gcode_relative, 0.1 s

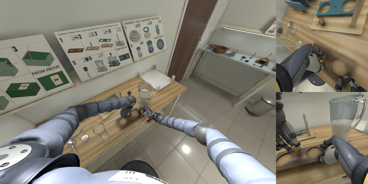R 544 87 34, -6 73 -68, 93 29 23, 15, tips 17 31 124, 23 61 126, 6 61 125, -10 40 66, -21 39 60. L 491 171 60, 11 -32 -94, 29 -90 34, 14, tips 15 -32 124, 24 -61 126, 6 -62 125, -10 -40 66, -21 -39 59. Base. Head 11 48. Camera 124 15 779, 66 13 -74, 20 -98 0

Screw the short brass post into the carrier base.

T1 G91 G1 X0.0 Y0.0 Z0.0 A0.0 B0.0 C0.0 S27.3
T2 G91 G1 X0.5 Y0.5 Z0.2 A-0.4 B-0.2 C-2.5 S0.3
